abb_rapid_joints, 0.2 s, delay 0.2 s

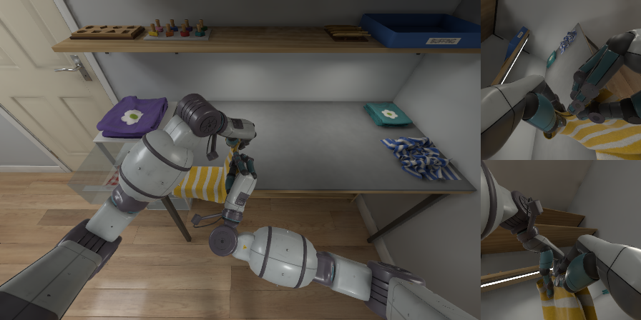R joints 40 24 -74 112 -88 -93 131, 582 9 1024, 99 10 0, 7 -65 75, 0, tips 22 46 154, 30 62 155, 9 60 154. L joints 51 24 -36 118 39 -80 -24, 661 6 1010, 39 9 -92, -35 94 -5, 0, tips 20 -48 153, 31 -63 155, 4 -58 153. Torso joints 522. Base. Head 0 49. Camera 162 0 1493, 66 0 -75, 0 -100 0
T_ROB_R: MoveAbsJ [40.2,24.4,-73.9,111.6,-88.1,-93.4,131.1], vmax, fine, tool0;
T_ROB_R: g_MoveTo 0.0;
T_ROB_R: Set_thumb [22.1,46.4,154.2];
T_ROB_R: Set_index [30.1,62.3,154.8];
T_ROB_R: Set_middle [8.5,59.7,154.0];
T_ROB_L: MoveAbsJ [50.7,24.3,-35.8,117.9,39.5,-80.3,-24.5], vmax, fine, tool0;
T_ROB_L: g_MoveTo 0.0;
T_ROB_L: Set_thumb [19.6,-47.8,153.5];
T_ROB_L: Set_index [30.6,-62.6,155.0];
T_ROB_L: Set_middle [3.9,-58.4,152.8];
Set_torso [521.8];
Set_base [0.0,0.0,0.0];
Set_head [0.0,48.7];

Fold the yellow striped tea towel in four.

T_ROB_R: MoveAbsJ [39.9,25.0,-73.7,111.8,-88.0,-93.6,131.5], vmax, fine, tool0;
T_ROB_R: Set_thumb [26.4,87.9,134.6];
T_ROB_R: Set_index [28.1,34.8,141.9];
T_ROB_R: Set_middle [7.1,49.6,148.0];
T_ROB_L: MoveAbsJ [50.7,23.8,-36.2,117.7,38.9,-80.2,-24.3], vmax, fine, tool0;
T_ROB_L: Set_thumb [26.6,-86.7,134.8];
T_ROB_L: Set_index [27.8,-34.9,141.4];
T_ROB_L: Set_middle [6.6,-49.1,148.0];
Set_base [0.1,0.0,0.0];
Set_head [0.0,48.6];
